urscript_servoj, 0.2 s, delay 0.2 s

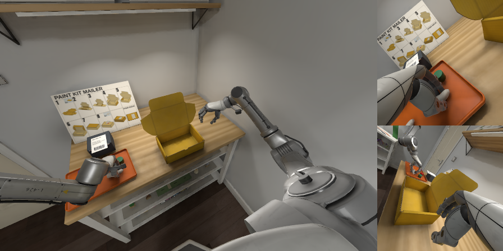R joints 22 48 2 95 87 -79 -45, 630 -399 932, 13 21 -97, 50 83 24, 44, tips 14 21 134, 25 81 136, 7 81 135, -11 81 131. L joints 83 46 -125 115 18 -56 127, 595 138 820, -1 0 -100, -100 0 1, 17, tips 16 -33 134, 24 -66 135, 6 -66 135, -11 -67 131. Torso joints 751. Base. Camera 130 -38 1455, 66 -32 -68, -43 -90 0
servoj([0.3779, 0.8397, 0.0365, 1.6546, 1.5245, -1.3788, -0.7789]) # right
rq_move(148) # right
set_thumb([0.014, 0.021, 0.134]) # right
set_index([0.025, 0.081, 0.136]) # right
set_middle([0.007, 0.081, 0.135]) # right
set_ring([-0.011, 0.081, 0.131]) # right
servoj([1.4547, 0.8084, -2.1813, 2.0006, 0.3109, -0.9709, 2.2194]) # left
rq_move(214) # left
set_thumb([0.016, -0.033, 0.134]) # left
set_index([0.024, -0.066, 0.135]) # left
set_middle([0.006, -0.066, 0.135]) # left
set_ring([-0.011, -0.067, 0.131]) # left
set_torso([0.751])
set_base([0.000, 0.000, 0.0000])

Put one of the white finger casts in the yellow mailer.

servoj([0.3741, 0.8378, 0.0370, 1.6529, 1.5242, -1.3764, -0.7846]) # right
set_middle([0.006, 0.081, 0.135]) # right
servoj([1.5546, 0.8383, -2.1728, 2.0924, 0.4051, -0.9980, 2.1921]) # left
rq_move(250) # left
set_thumb([0.016, -0.052, 0.127]) # left
set_index([0.023, -0.055, 0.132]) # left
set_middle([0.006, -0.062, 0.133]) # left
set_ring([-0.011, -0.063, 0.130]) # left
set_torso([0.753])
set_base([0.000, 0.000, 0.0001])
